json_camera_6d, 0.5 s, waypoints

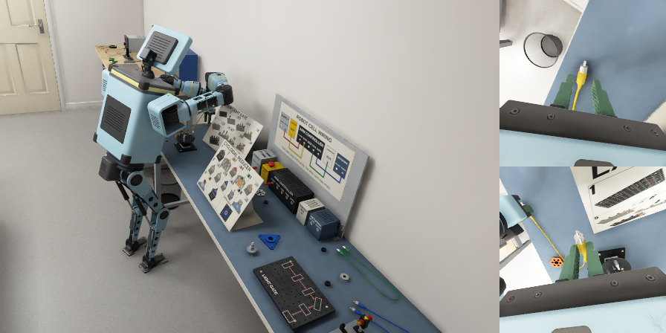R -266 -389 2386, -12 85 52, 51 50 -70, 13. L -313 -332 2634, -14 84 53, 68 47 -56, 30. Base. Camera 1156, 12 -85 -52
{"right": {"position": [-0.266, -0.389, 2.386], "rotation": [0.852, -0.183, 0.490, 0.510, 0.499, -0.700], "gripper": 0.013}, "left": {"position": [-0.313, -0.332, 2.634], "rotation": [0.718, -0.285, 0.634, 0.682, 0.466, -0.563], "gripper": 0.030}, "base": [0.000, 0.000, 0.000]}

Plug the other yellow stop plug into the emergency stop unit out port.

{"right": {"position": [-0.266, -0.389, 2.386], "rotation": [0.852, -0.184, 0.490, 0.511, 0.499, -0.700], "gripper": 0.000}, "left": {"position": [-0.316, -0.311, 2.648], "rotation": [0.719, -0.288, 0.633, 0.682, 0.467, -0.563], "gripper": 0.031}, "base": [0.000, 0.000, 0.000]}
